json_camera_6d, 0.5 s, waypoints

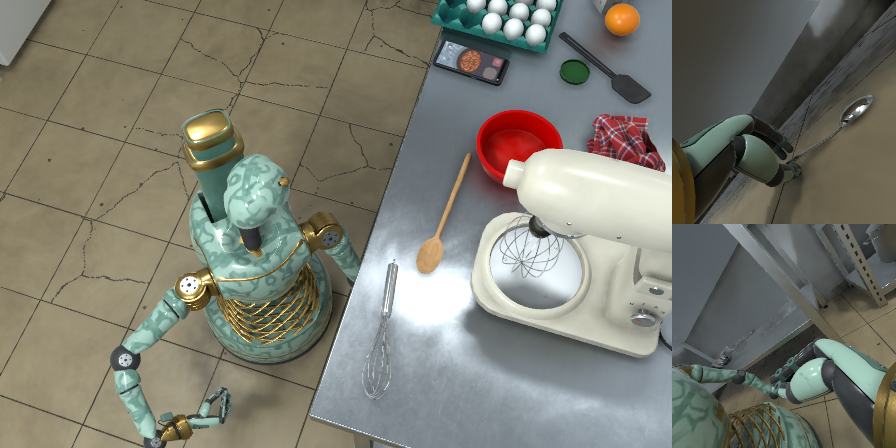R -283 426 1879, 39 -81 44, 89 45 3, 0, tips 11 34 104, 18 40 105, 3 41 105. L 237 314 2349, 59 31 75, -81 26 53, 16, tips 13 -25 104, 17 -54 105, 3 -54 105. Camera 2273, -3 -44 -90
{"right": {"position": [-0.283, 0.426, 1.879], "rotation": [0.223, -0.381, -0.897, 0.894, 0.448, 0.032], "gripper": 0.000, "thumb": [0.011, 0.034, 0.104], "index": [0.018, 0.040, 0.105], "middle": [0.003, 0.041, 0.105]}, "left": {"position": [0.237, 0.314, 2.349], "rotation": [0.034, 0.915, -0.402, -0.808, 0.262, 0.528], "gripper": 0.016, "thumb": [0.013, -0.025, 0.104], "index": [0.017, -0.054, 0.105], "middle": [0.003, -0.054, 0.105]}}

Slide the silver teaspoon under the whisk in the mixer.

{"right": {"position": [-0.283, 0.426, 1.879], "rotation": [0.225, -0.381, -0.897, 0.893, 0.448, 0.033], "gripper": 0.000, "thumb": [0.012, 0.037, 0.103], "index": [0.019, 0.041, 0.105], "middle": [0.003, 0.041, 0.104]}, "left": {"position": [0.238, 0.313, 2.349], "rotation": [0.034, 0.915, -0.403, -0.808, 0.263, 0.528], "gripper": 0.007, "thumb": [0.013, -0.030, 0.104], "index": [0.017, -0.050, 0.105], "middle": [0.003, -0.049, 0.105]}}
